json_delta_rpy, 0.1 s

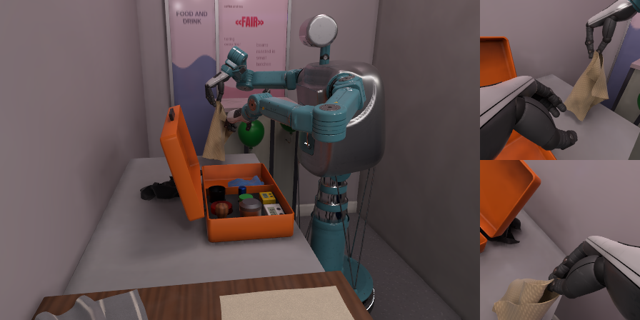R 510 -130 1088, 0 0 -100, 99 11 0, 0, tips 16 38 125, 21 49 125, 4 48 126. L 426 70 1025, -27 -67 -70, -92 39 -2, 36, tips 15 -21 125, 21 -72 126, 4 -73 125. Base. Camera 620 1407 1340, -13 -94 -31, -99 14 0

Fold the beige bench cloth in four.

{"right": {"position": {"x": 0.1, "y": 0.4, "z": -0.1}, "rotation": {"roll": 0.0, "pitch": 0.0, "yaw": 2.2}}, "left": {"position": {"x": 1.8, "y": -6.0, "z": 1.9}, "rotation": {"roll": -0.6, "pitch": -0.5, "yaw": 0.9}, "grip": 0.32, "thumb": {"thumb_x": 0.1, "thumb_y": 3.0, "thumb_z": 1.0}, "index": {"index_x": 0.0, "index_y": 1.0, "index_z": 1.0}, "middle": {"middle_x": 0.0, "middle_y": 3.8, "middle_z": 1.0}}}
